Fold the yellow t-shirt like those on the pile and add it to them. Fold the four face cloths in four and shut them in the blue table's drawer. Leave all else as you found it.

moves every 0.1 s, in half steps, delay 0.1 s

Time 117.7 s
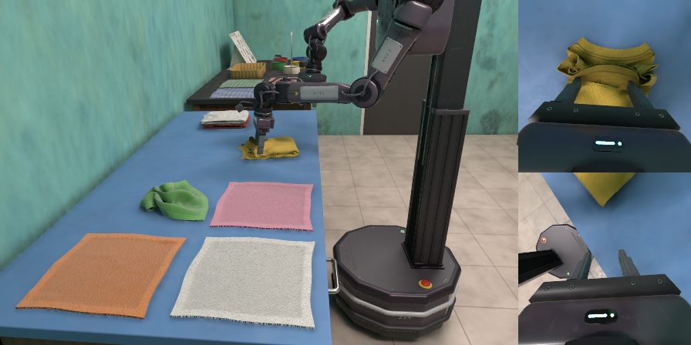C524 R546600642481594471416500555051e597509721 L495626591486599497488501599085e583566551

hold
hold
B499500500
hold
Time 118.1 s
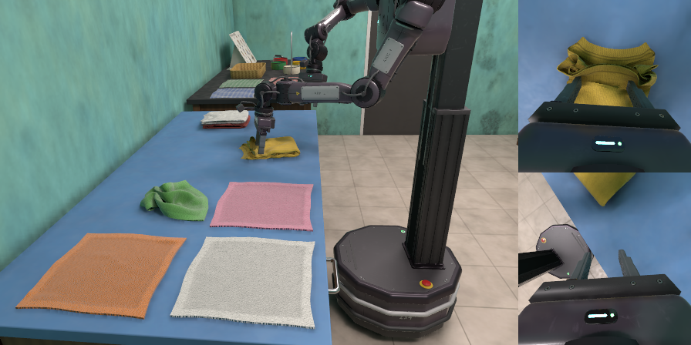C524 R546600642481594471416500555051e598509721 L495626591486599498488501599085e584566551

hold
hold
B499500500
hold
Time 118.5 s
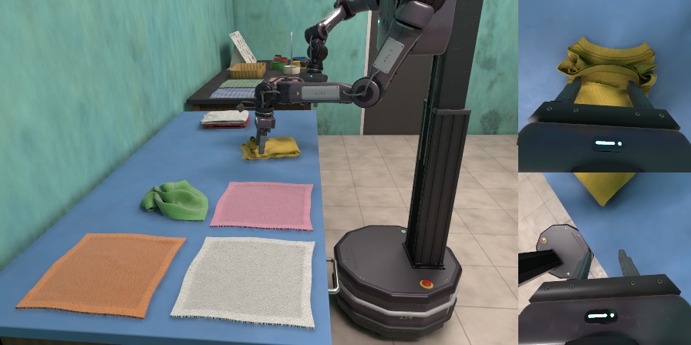C524 R547600642481594471416500555051e598509721 L495626591486599498488501599085e584566551

B498500500
B497500500
B496500500
B496500500
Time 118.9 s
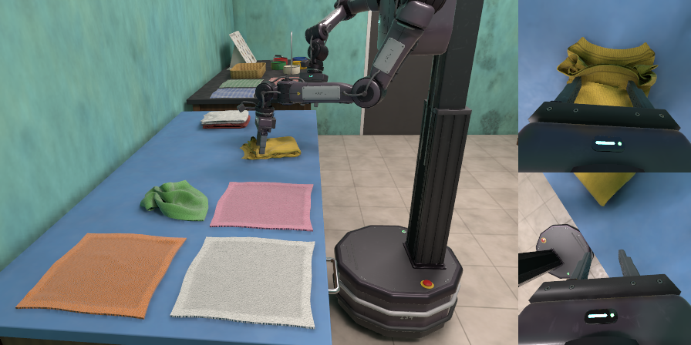C524 R548600642481594471416500555051e599509721 L496626591486599498488501599085e585566551

B496500500
B496500500
B496500500
B496500500
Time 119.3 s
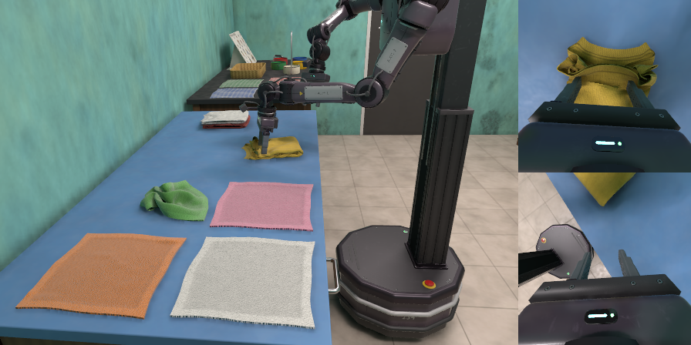C524 R549600642481594471416500555051e601509721 L498626590486599498488501599085e587566551

B495500500
B495500500
B495499500
B495499500
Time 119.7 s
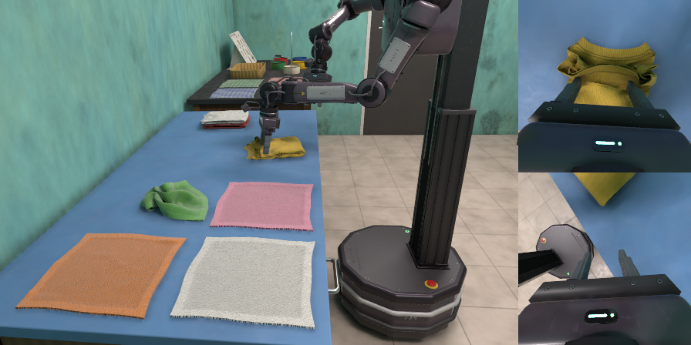C524 R552600642481594471416500555051e603509721 L500626590486599498488501599085e589566551

B494500500
B495500500
B495500500
B495500500
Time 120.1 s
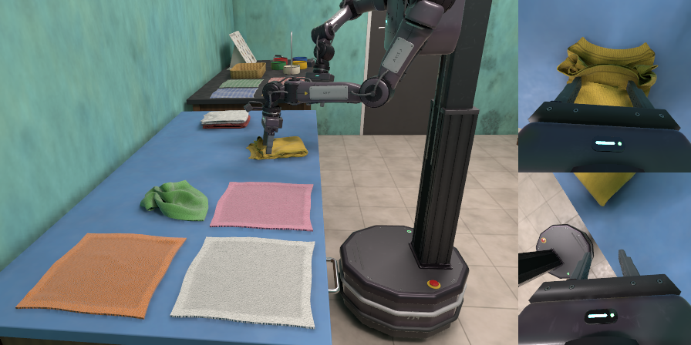C524 R554600642481594471416500555051e605509720 L503626590486599498488501599085e591566551

B495500500
B495500500
B495500500
B496500500
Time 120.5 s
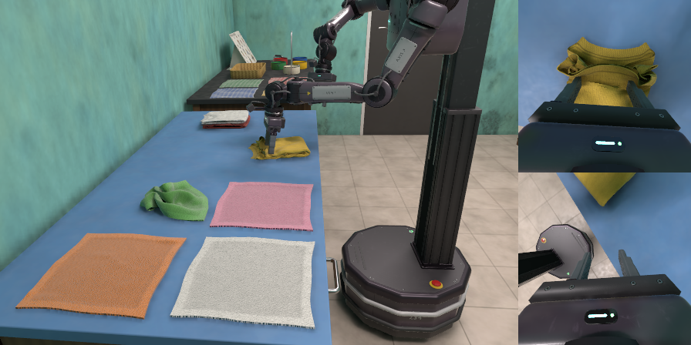C524 R556600642481594471416500555051e607509720 L505626590486599498488501599085e593566550

B497500500
B497500500
B497500500
B497500500
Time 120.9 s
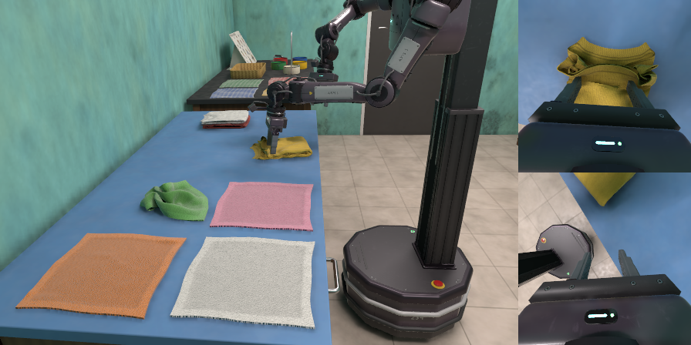C524 R557600641481594471416500555051e609509720 L506626590486599498488501599085e595566550

hold
B498500500
hold
hold
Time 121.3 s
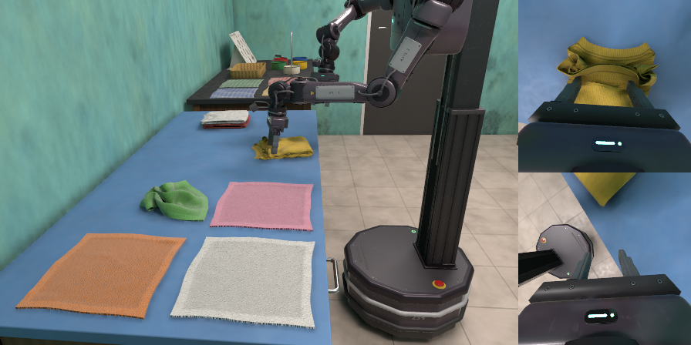C524 R558600641481594471416500555051e610509720 L507626590486599498488501599085e596566550

hold
hold
R510502493503498505500 L506498499
R518504488507496512500 L511498499
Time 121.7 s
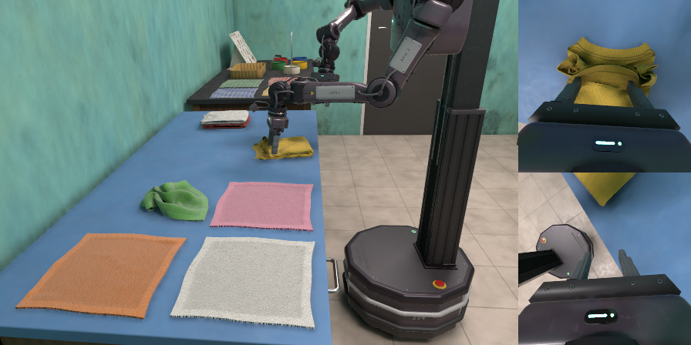C524 R559600641480594472416498554051e610509720 L507626590486599498488501599085e596566550

R525504484509496516500 L516500496
R527506483509494518500 L519502497
R527508479510494519500 L519502497
R527510474511494521503 L519500497
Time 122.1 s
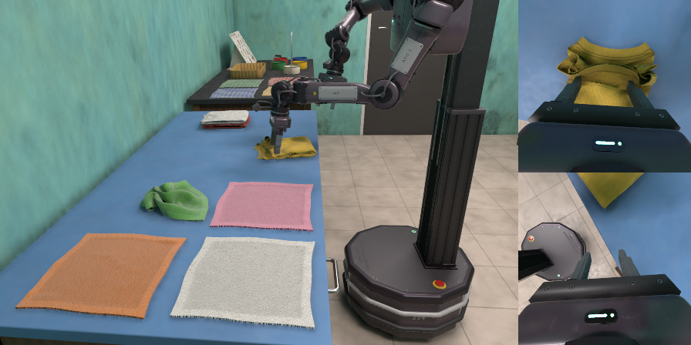C524 R564602637468592478415483550051e611511720 L510626590486599498488501599085e598568549

R528512471512492523500 L519500497
R527512470512492523500 L519502497
R522510470512494523500 L519502497
R520510469511494521500e481524485 L519500497
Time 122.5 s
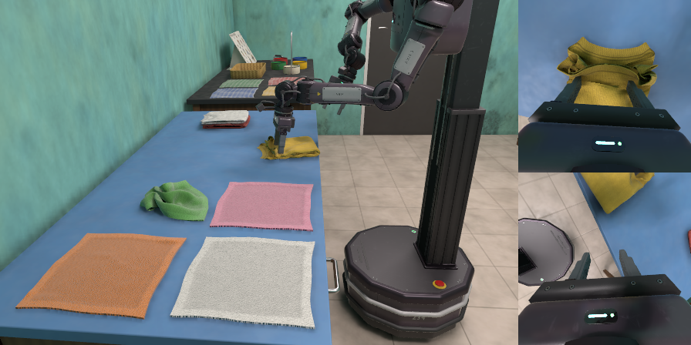C524 R570604631454587484417464543054e610517718 L514626589486599498488501599085e601569547

R519510472509494518500e466518479 L517500498
R513510473506496515500e445512470 L514500497
R509510479506498515500e427510457 L512502498
R506508481508496514500e422518444 L512502498
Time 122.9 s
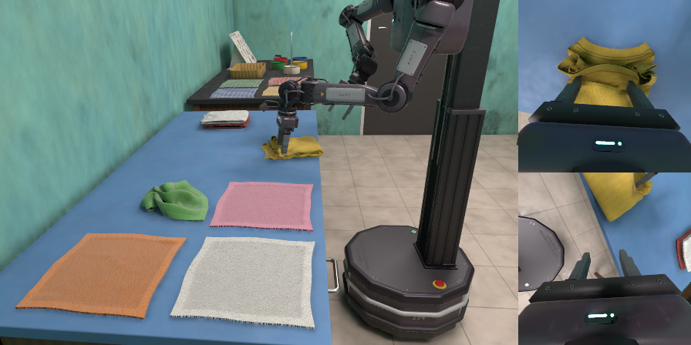C524 R573607626445583487420453538054e599521712 L517626589486599498488501599085e603570546

R508506485508496514500e431532435 L512500496
R507504492e470538457
R505500497502500504500e518536495
Re543534516 L504500500
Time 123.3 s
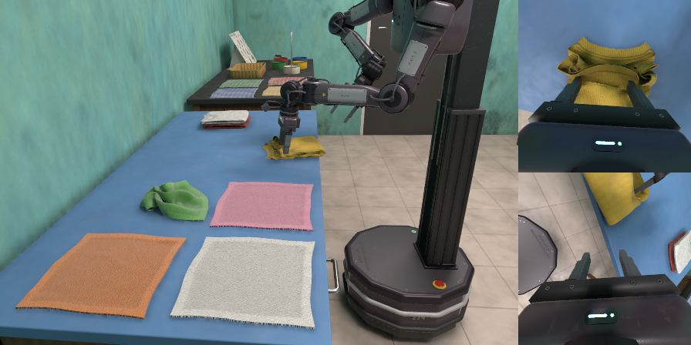C524 R574608624441580489422447534054e592528704 L518626589486599498488501599085e604570546

Re551534518
Re554534516
Re571542519
Re595554524
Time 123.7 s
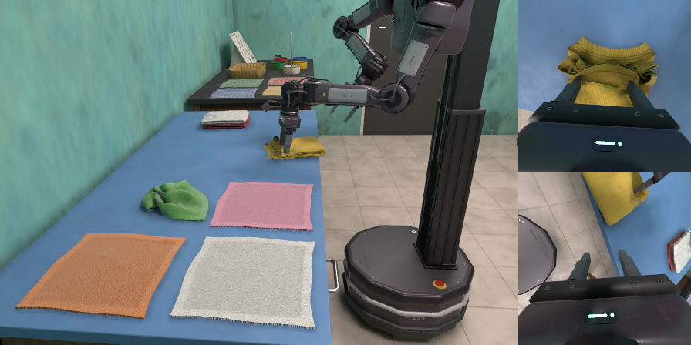C524 R574608624440579489423447534054e595530705 L518626589486599497488501599085e604570546

Re603558527
Re605560526
Re605560527
Re607562526
Re608560528
Re717606533
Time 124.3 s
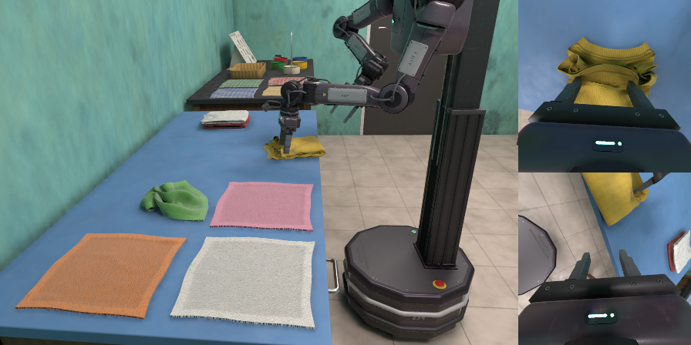C524 R573608623440579488422447534054e601534706 L518626589487599498488501599085e604570546

Re706588516
Re660556503
Re619536493
Re605536484
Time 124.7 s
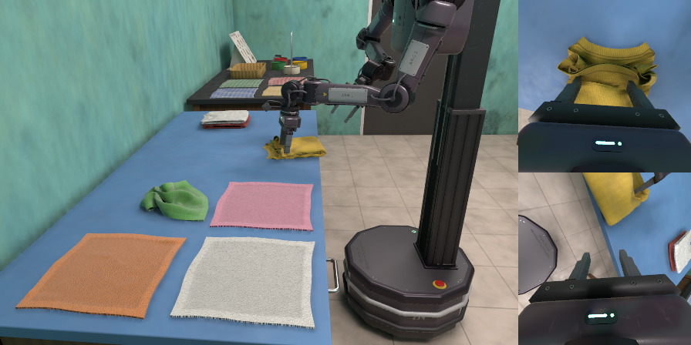C524 R574608624440579489423447534054e627545708 L518626589486599498488501599085e604570546

Re584526482
Re561516483
Re567518477
Re562516476
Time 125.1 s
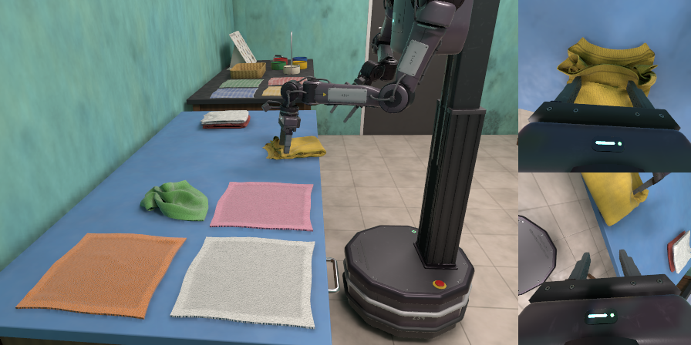C524 R574608624441580489423447534054e643550705 L518626589486599498488501599085e604570546

R506506486505498509500 L508500498
R513516468511494521503 L514500497
R513520457515492528500 L520502496
R514520454515492528500 L523502497
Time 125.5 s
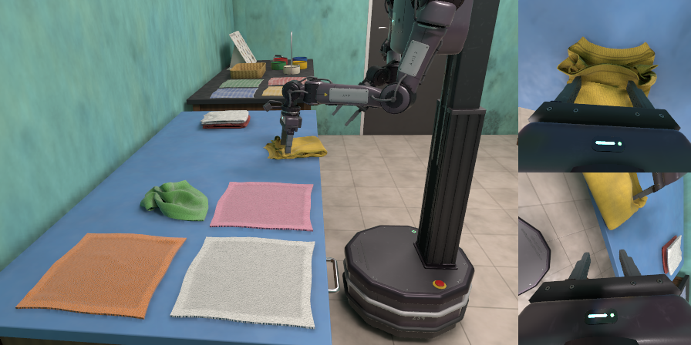C524 R575611619431572492429435527054e649558695 L520626589486599498488501599085e606571544

R513520457515492528500 L524500498
R511520458516492525504e522530443 L524502498
R507520458515494524500e528524442 L521502498
R507520458513494525500e530518445 L520500496
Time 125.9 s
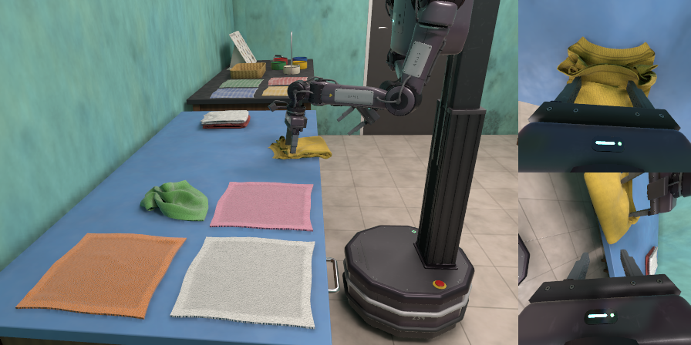C524 R577616609419558495442420515058e653564683 L525626589486599498488501599085e609572542

R506518460513492525500e519516451 L521502498
R505516463511492521500e507516458 L520502499
R503516464510494519500e507512458 L518502499
R501514468510494519500e515508456 L517502498
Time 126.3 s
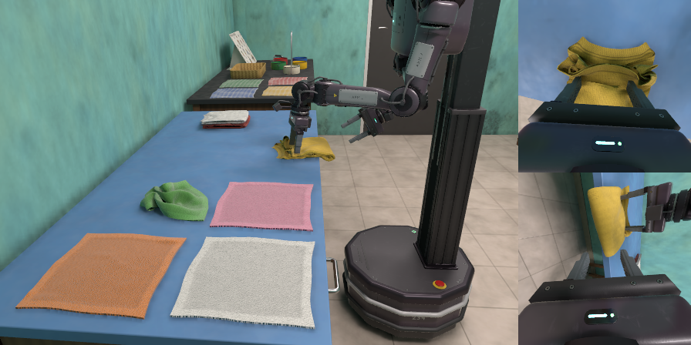C524 R578620601410544495456410505058e656567672 L528626589486599498488501599085e611572541

R503514471509494516500e511506462 L517502498
R505512475508496514500 L515500499
R501506486505498509500 L509500500
R502502495502498504500
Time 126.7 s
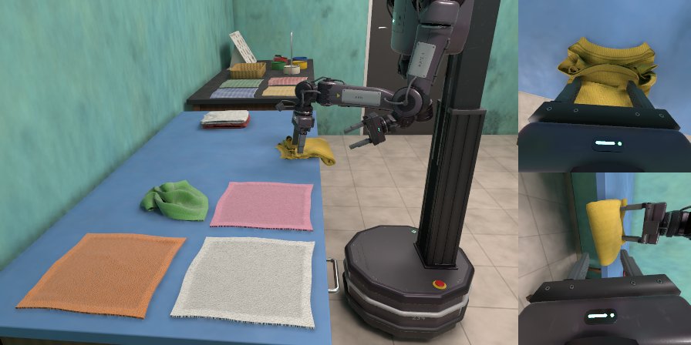C524 R578622596406534495466406498058e658569665 L531626588486599498488501599085e613572539

R500500500
hold
hold
hold
R501508497499500503504
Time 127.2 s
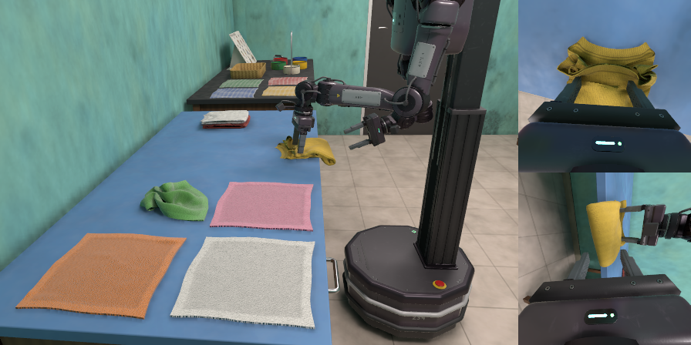C524 R578622596406534494466406498058e658569665 L531626588486599498488501599085e613572539

R498518496499500507507e507502483
R491524496500500509500
R486526494498500510504
R474522494499500512500
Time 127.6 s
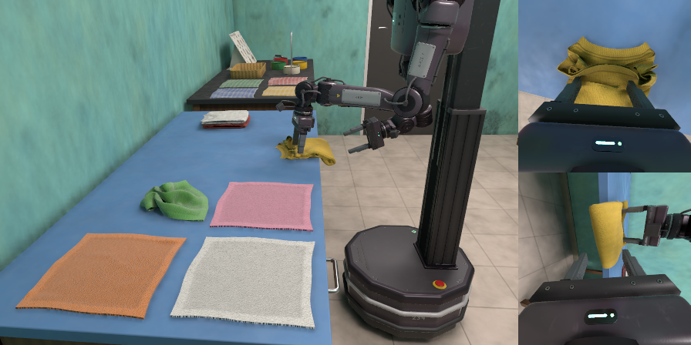C524 R577627595404529494471404498068e657570660 L531626588486599498488501599085e613572539

R469518494500500513500
R465514494500500513500
R461508496498500513500
R460506497498500510500
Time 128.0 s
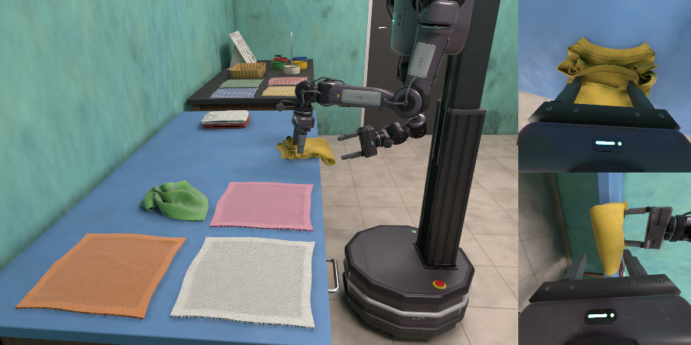C524 R569630594402519494481402499068e652572653 L531626588486599498488501599085e613572539

R460504497500500509500
R464502497
R467500497
R471500497
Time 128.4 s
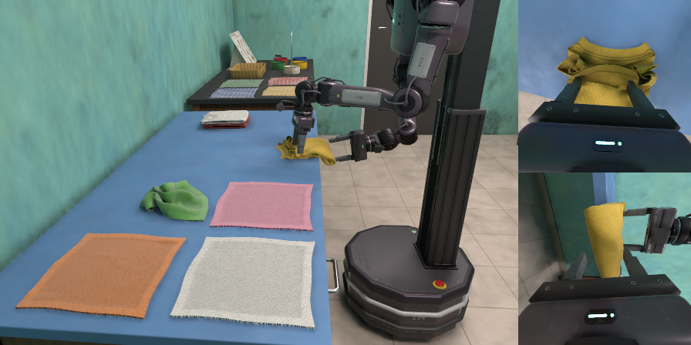C524 R560631593401514494486401499068e648573649 L531626588486599498488501599085e613572539

R478500496
R487500498
hold
hold
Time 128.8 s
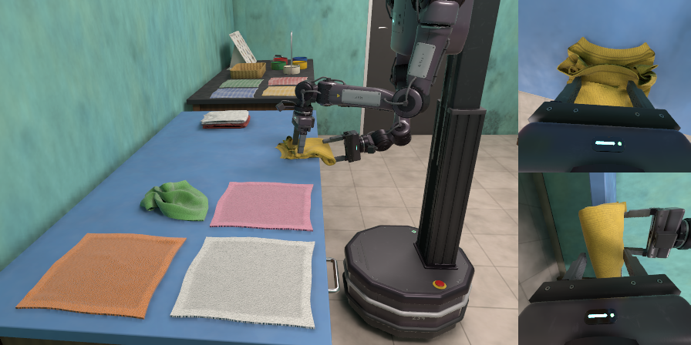C524 R556632593401514494486401499068e646573648 L531626588486599498488501599085e613572539

hold
hold
hold
R504500503
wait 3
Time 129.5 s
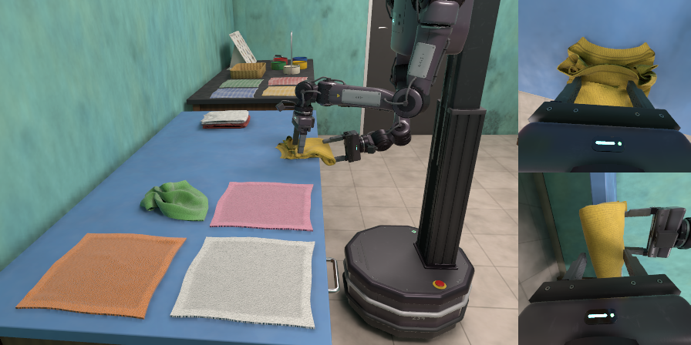C524 R556632593401514494486401499068e646573649 L531626588486599498488501599085e613572539

R500496500500500500493
R500494500500500500484
R500494500
R500496500500500500475
R500496500
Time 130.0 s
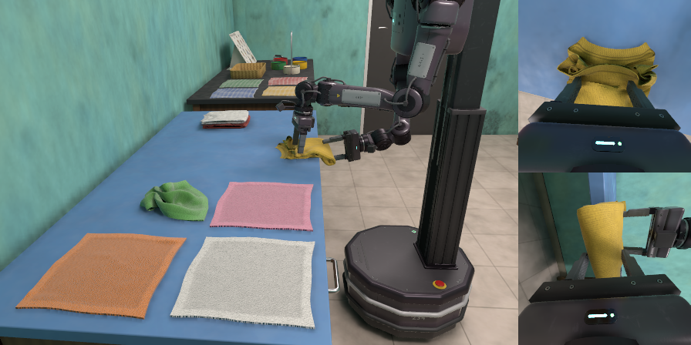C524 R556631593401514494486401499047e646573649 L531626588486599498488501599085e613572539

R500494500500500500490
R500494500500500500490
R500494500498500501490
R500494500498500501490
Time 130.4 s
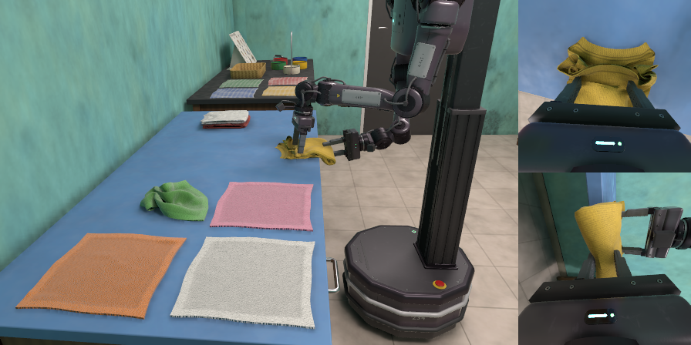C524 R556630593401515494485401499026e646573650 L531626588486599498488501599085e613572539

R500494500501500502490
R500494500501500502490
R500496500500500500494
R500496500
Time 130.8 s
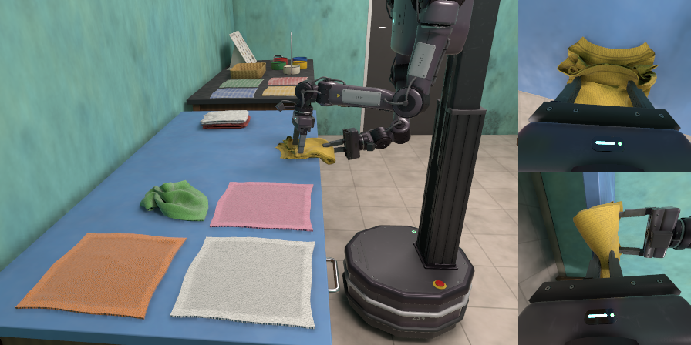C524 R555629593401514494486401499009e646573650 L531626588486599498488501599085e613572539

R500494500
hold
R500496500
R500496500
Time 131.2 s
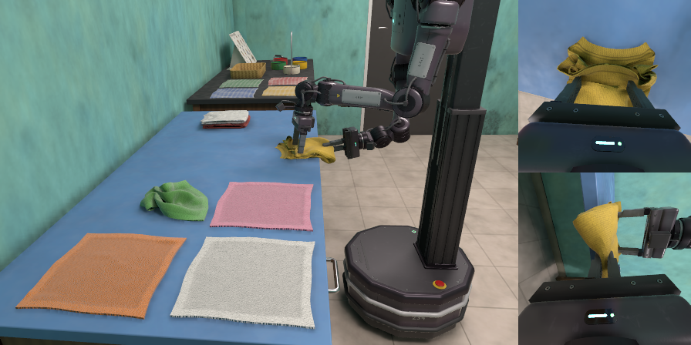C524 R555628593401514494486401499009e646573651 L531626588486599498488501599085e613572539

hold
hold
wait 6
L504482495500504504500
L503462489499506507500
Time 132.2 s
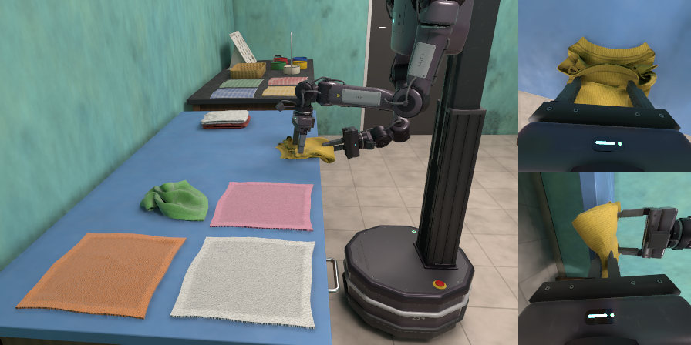C524 R555628593401514494486401499009e646573651 L531626588486599498488501599085e613573538

L504450478500508509500
L505446468501510511500
L507448453501512511500
L509456441499512512492
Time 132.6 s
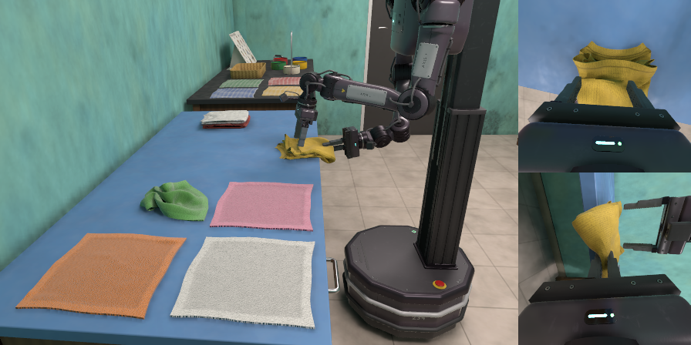C524 R555628593401514494486401499009e646573651 L532615582478598499495500600085e618573531

L512464430500512513500
L516470423501512515483
L517478421499514514500
L516484419499514514487
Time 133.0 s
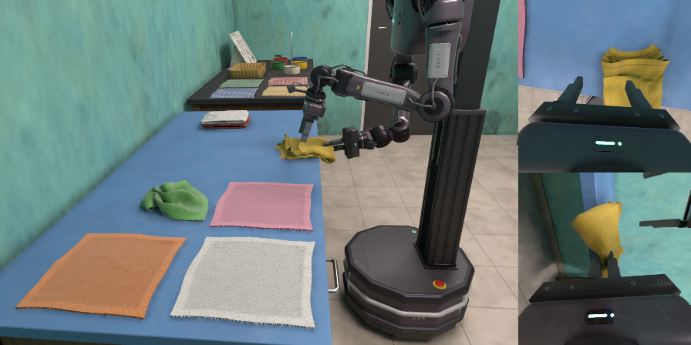C524 R555628593401514494486401499009e646573651 L534608566468595503505499600068e633572526

L517490418501508511500
L519494417498504505492
L518498420
L516500428
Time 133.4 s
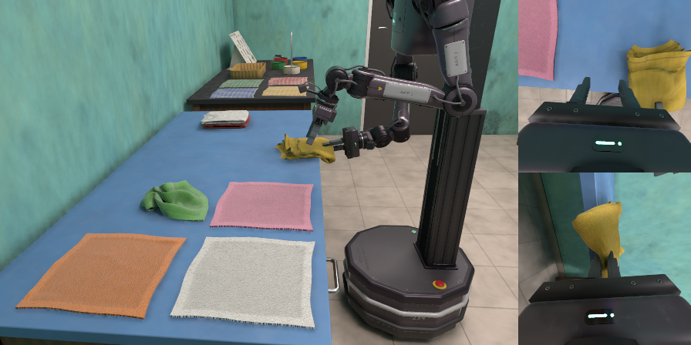C524 R555628593401514494486401499009e646573651 L538606548463593504512500599051e648570539

L511502458
hold
L502498499
Le492504493
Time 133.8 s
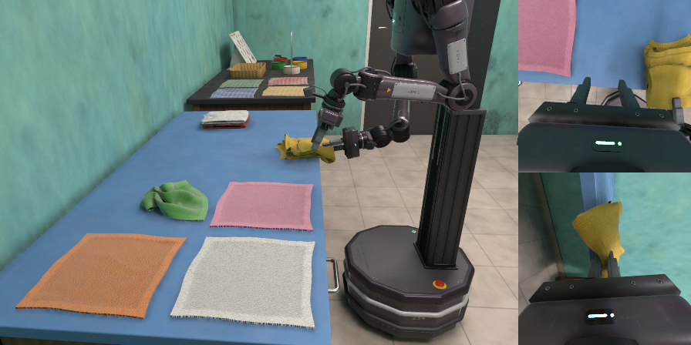C524 R555628593401514494486401499009e646573651 L540606540463593504512500599051e649569545

hold
Le486504494
Le482504496
Le482506496
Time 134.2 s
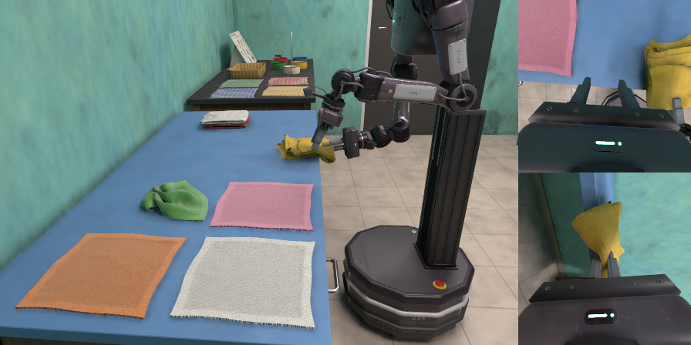C524 R555628593401514494486401499009e646573651 L540606540463593504511501599051e647570543

Le479506495
Le478506493
L505500488502500499493e481504510
L510502460e482502542
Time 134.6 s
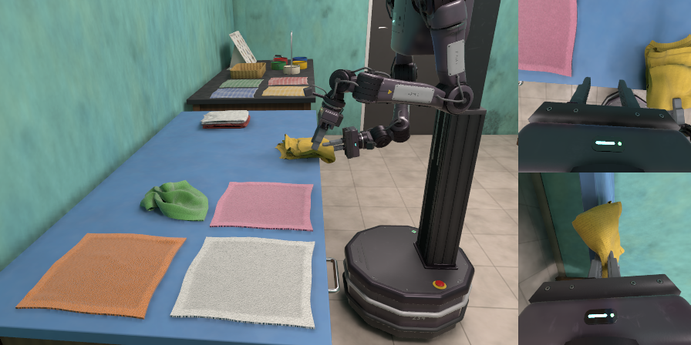C524 R555628593401514494486401499009e646573651 L540606540463593504511501599051e643571542

L512502459e480502543
L509502479500500500500e481504515
Le485506485
Le486506478
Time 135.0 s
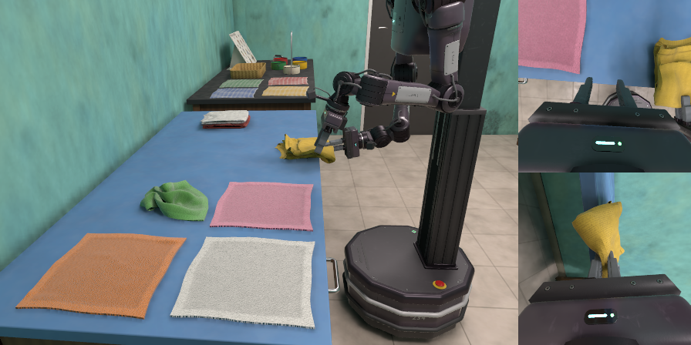C524 R555628593401514494486401499009e646573651 L541607533463593504511500599044e639572546

L501498502e485504476
Le486504474
Le487502468
Le491502462
